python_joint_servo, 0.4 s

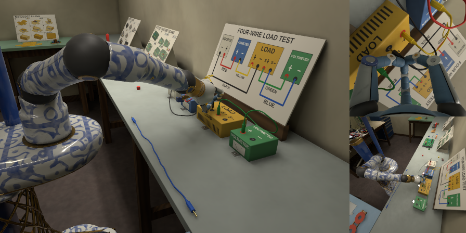R joints 72 65 71 109 -38 5 -35, 653 -49 111, 74 47 -48, 40 27 88, 6, tips 0 -15 128, 8 -4 135, -8 -4 135. Torso joints 513. Base. Camera 137 -855 474, 36 83 -43, 92 -40 0
arm.servo_j([1.251, 1.134, 1.244, 1.910, -0.663, 0.088, -0.610])
arm.gripper.move(0.006)
arm.move_thumb(0.000, -0.015, 0.128)
arm.move_index(0.008, -0.004, 0.135)
arm.move_middle(-0.008, -0.004, 0.135)
torso.move(0.513)
base.move(0.000, 0.000, 0.000)

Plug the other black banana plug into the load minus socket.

arm.servo_j([1.252, 1.134, 1.240, 1.909, -0.660, 0.099, -0.609])
arm.gripper.move(0.018)
arm.move_thumb(0.000, -0.010, 0.125)
arm.move_index(-0.018, -0.010, 0.112)
arm.move_middle(0.018, -0.011, 0.112)
